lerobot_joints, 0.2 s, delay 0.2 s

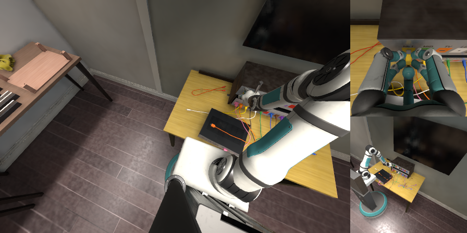R joints 11 25 131 -23 -24 157, 621 -73 959, 73 1 -69, -55 -59 -59, 22, tips 0 -22 146, 22 -7 147, 9 9 144, 12 -17 93, -11 -6 144. Torso joints 714. Base. Camera -2 209 1637, 39 16 -91, 37 -93 0
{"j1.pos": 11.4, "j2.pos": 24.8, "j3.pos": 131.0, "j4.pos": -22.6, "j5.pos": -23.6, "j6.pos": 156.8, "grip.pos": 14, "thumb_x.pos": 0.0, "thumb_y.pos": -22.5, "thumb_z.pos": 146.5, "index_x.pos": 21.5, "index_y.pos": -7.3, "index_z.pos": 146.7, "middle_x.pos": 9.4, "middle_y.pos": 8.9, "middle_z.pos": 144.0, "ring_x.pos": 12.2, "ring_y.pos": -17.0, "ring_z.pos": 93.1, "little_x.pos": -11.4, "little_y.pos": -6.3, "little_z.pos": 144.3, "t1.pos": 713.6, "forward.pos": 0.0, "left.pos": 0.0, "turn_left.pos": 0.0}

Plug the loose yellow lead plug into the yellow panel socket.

{"j1.pos": 11.3, "j2.pos": 25.1, "j3.pos": 130.5, "j4.pos": -22.5, "j5.pos": -23.3, "j6.pos": 156.9, "grip.pos": 4, "thumb_x.pos": 0.0, "thumb_y.pos": -22.5, "thumb_z.pos": 146.5, "index_x.pos": 22.1, "index_y.pos": -7.1, "index_z.pos": 146.5, "middle_x.pos": -1.6, "middle_y.pos": -1.5, "middle_z.pos": 135.2, "ring_x.pos": 12.0, "ring_y.pos": -16.7, "ring_z.pos": 93.6, "little_x.pos": 2.0, "little_y.pos": 1.9, "little_z.pos": 135.3, "t1.pos": 713.6, "forward.pos": -0.1, "left.pos": 0.0, "turn_left.pos": 0.0}
